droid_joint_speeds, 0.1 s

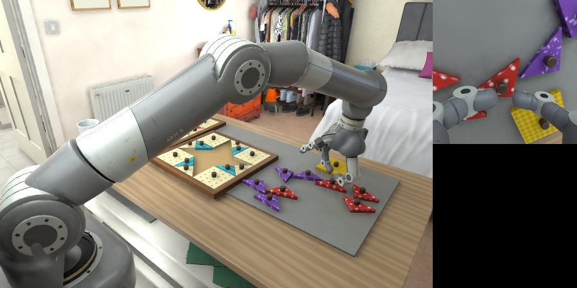R joints 24 55 8 55 -21 81 -104, 759 -214 48, 8 13 -99, 49 86 16, 16, tips 0 -21 158, 30 124 157, 0 19 160, -30 125 157. Torso joints 799. Base. Camera -46 -461 533, 67 59 -44, 66 -75 -1

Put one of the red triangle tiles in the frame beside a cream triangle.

[0.01, 0.05, 0.01, 0.02, 0.02, -0.08, 0.02, 0.92, 0.000, 0.039, 0.000, 0.000, 0.000, 0.000, 0.000, -0.041, 0.001, 0.000, 0.000, 0.000, 0.000, 0.000, 0.000, 0.00]
